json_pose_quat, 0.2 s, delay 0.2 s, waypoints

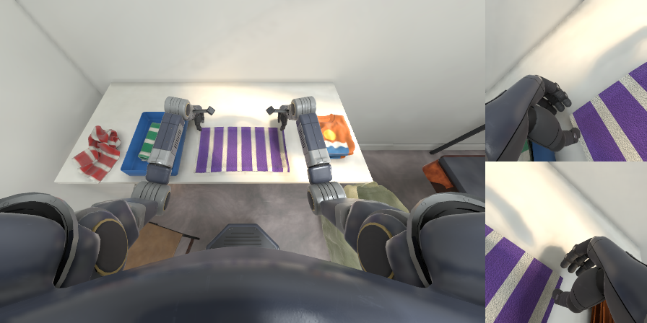R 622 -187 61, -2 0 -100, 100 1 -2, 36, tips 15 21 124, 21 73 126, 4 73 125, -13 73 122, -27 75 109. L 621 201 61, -2 0 -100, -100 0 2, 37, tips 15 -21 124, 21 -72 125, 4 -72 125, -12 -72 122, -27 -75 109. Base. Head 0 62. Camera 99 0 666, 47 0 -88, 0 -100 0
{"right": {"position": [0.622, -0.187, 0.061], "rotation": [0.008, -0.705, -0.709, 0.008], "gripper": 0.036, "thumb": [0.015, 0.021, 0.124], "index": [0.021, 0.073, 0.126], "middle": [0.004, 0.073, 0.125], "ring": [-0.013, 0.073, 0.122], "little": [-0.027, 0.075, 0.109]}, "left": {"position": [0.621, 0.201, 0.061], "rotation": [0.007, 0.706, -0.708, -0.009], "gripper": 0.037, "thumb": [0.015, -0.021, 0.124], "index": [0.021, -0.072, 0.125], "middle": [0.004, -0.072, 0.125], "ring": [-0.012, -0.072, 0.122], "little": [-0.027, -0.075, 0.109]}, "base": [0.000, 0.000, 0.000], "head": [-0.001, 1.081]}

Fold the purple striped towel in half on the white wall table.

{"right": {"position": [0.636, -0.186, 0.053], "rotation": [0.014, -0.708, -0.706, 0.014], "ring": [-0.012, 0.073, 0.121], "little": [-0.028, 0.074, 0.109]}, "left": {"position": [0.636, 0.203, 0.052], "rotation": [0.013, 0.709, -0.705, -0.015], "thumb": [0.015, -0.020, 0.124], "middle": [0.004, -0.072, 0.126], "little": [-0.028, -0.075, 0.109]}, "base": [0.001, 0.000, 0.000]}
